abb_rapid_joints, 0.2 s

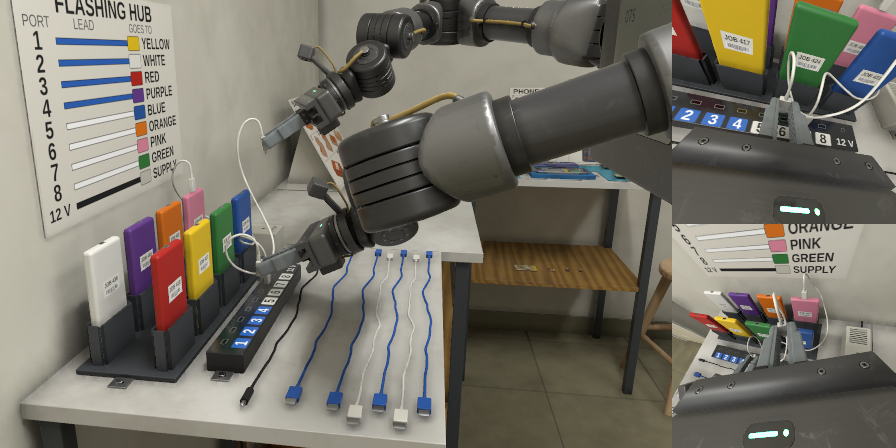R joints 101 48 -105 118 -36 -38 -55, 640 -208 254, 79 29 -54, 34 -94 0, 11. L joints 70 -3 -102 82 -35 -81 -44, 622 -79 76, 90 -4 -43, -5 -100 0, 15. Torso joints 693. Base. Camera 416 777 394, 11 -95 -28, -99 -11 0
T_ROB_R: MoveAbsJ [100.6,47.7,-105.3,118.0,-36.4,-38.0,-54.9], vmax, fine, tool0;
T_ROB_R: g_MoveTo 11.2;
T_ROB_L: MoveAbsJ [69.7,-3.4,-101.9,82.5,-35.1,-80.5,-44.0], vmax, fine, tool0;
T_ROB_L: g_MoveTo 14.7;
Set_torso [692.9];
Set_base [0.0,0.0,0.0];

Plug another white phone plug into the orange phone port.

T_ROB_R: MoveAbsJ [100.6,47.7,-105.3,118.0,-36.3,-37.9,-55.0], vmax, fine, tool0;
T_ROB_R: g_MoveTo 0.3;
T_ROB_L: MoveAbsJ [69.9,-4.9,-103.8,80.2,-34.0,-79.8,-43.8], vmax, fine, tool0;
T_ROB_L: g_MoveTo 0.0;
